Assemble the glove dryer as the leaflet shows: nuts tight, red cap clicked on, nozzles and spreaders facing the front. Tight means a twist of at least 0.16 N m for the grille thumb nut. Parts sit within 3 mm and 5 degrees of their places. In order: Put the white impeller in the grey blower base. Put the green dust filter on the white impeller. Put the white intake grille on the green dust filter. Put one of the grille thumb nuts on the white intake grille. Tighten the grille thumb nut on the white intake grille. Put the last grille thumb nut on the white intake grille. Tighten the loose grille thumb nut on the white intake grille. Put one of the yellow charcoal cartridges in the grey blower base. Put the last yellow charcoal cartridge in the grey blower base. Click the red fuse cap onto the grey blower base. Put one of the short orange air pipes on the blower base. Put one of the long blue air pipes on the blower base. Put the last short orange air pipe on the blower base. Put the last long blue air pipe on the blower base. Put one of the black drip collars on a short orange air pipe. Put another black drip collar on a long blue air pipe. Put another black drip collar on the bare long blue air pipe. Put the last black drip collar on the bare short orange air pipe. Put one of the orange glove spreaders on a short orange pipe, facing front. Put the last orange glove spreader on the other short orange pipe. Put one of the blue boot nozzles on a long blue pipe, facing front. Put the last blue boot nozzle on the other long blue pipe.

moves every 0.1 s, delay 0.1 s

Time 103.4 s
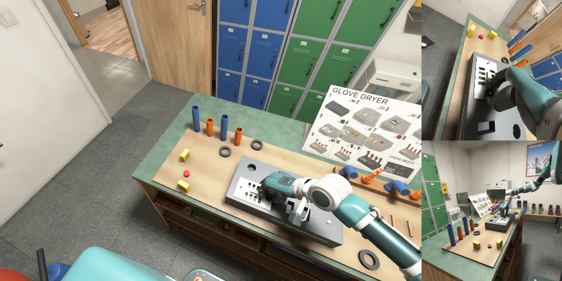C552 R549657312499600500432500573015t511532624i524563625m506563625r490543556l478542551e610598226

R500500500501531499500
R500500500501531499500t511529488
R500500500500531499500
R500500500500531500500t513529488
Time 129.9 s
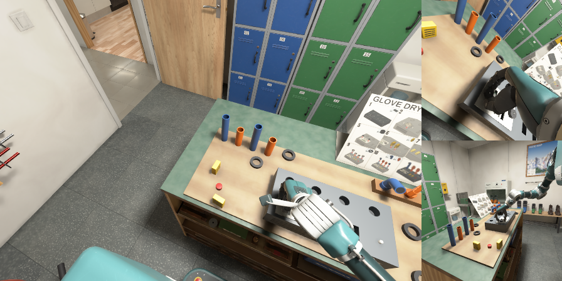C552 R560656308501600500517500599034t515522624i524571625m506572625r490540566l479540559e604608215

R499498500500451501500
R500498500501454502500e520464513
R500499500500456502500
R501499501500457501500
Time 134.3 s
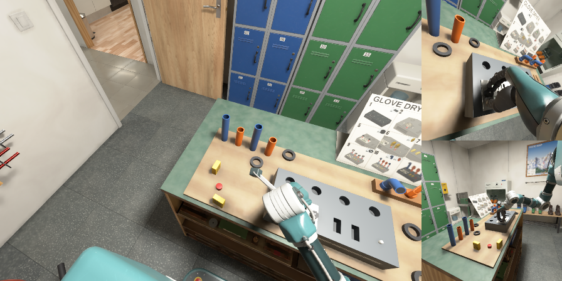C552 R560656307500600500580500559024t514527625i524566626m506566626r491541556l478541551e577629220

Rm501504500r499499505l501499506
hold
R499499500500496500500r499501504
R499498500500487500500l500500502
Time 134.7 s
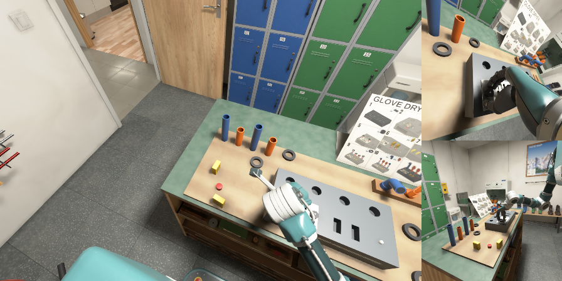C552 R560656307500600500580500559034t515522625i524571626m506572626r490540561l479540556e578629220

R499497499500476500500r500501503l500500502
R499497499500463500500r500500502
R499499499500453500500e549464479
R500499499499445500500l500499501
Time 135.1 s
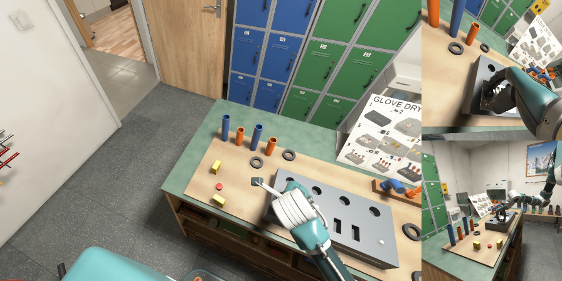C552 R560655307500600500558500581035t515522625i524572626m507572626r490541565l478540559e586624215

R499499499499442501500
R499498500500444502500
R499498500500447502500
R500498501500450501500l501500500
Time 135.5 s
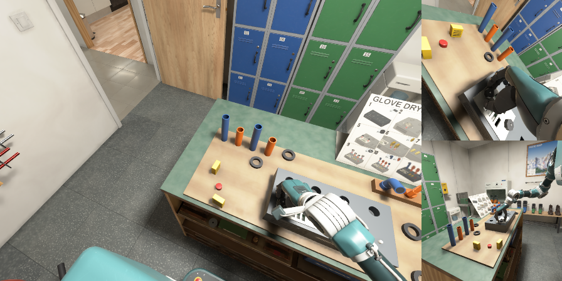C552 R559656307501600499485501599035t515522625i524572626m507572626r490540566l478539560e605606212

R500499501500453501500e519470520
R500499501500454502500
R500499500500452501500
R498499500500449501500
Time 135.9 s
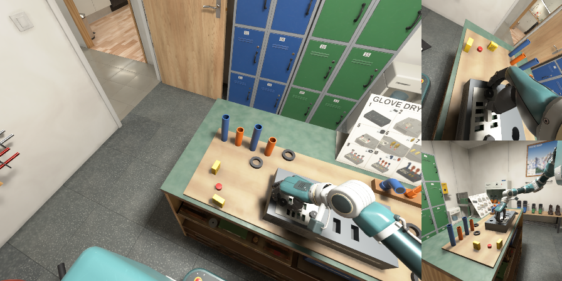C552 R560656308501600499432501574035t515522625i524572626m507572626r490540566l479539560e613594220

R497499501500446501500
R498499501499442501500
R498499500499440501500
R498499500499440500500t500504500i500495500m500496500
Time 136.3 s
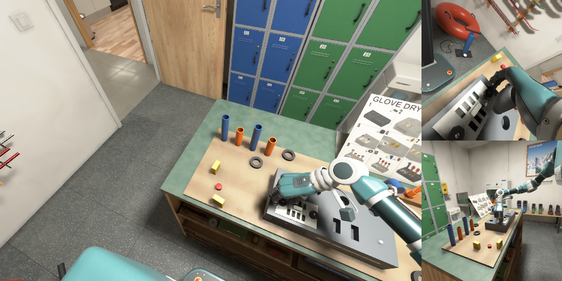C552 R560656308500600500400500500034t515522625i524572626m507572626r490540566l479539560e610595235

R498500500499443500500t500506500i500493500m500494500
R498500500499448499500i500493500m500494500
R498501500499459499500t500505500i500493500m500494500e486493532
R499501499499471499500t500505500i500493500m500494500
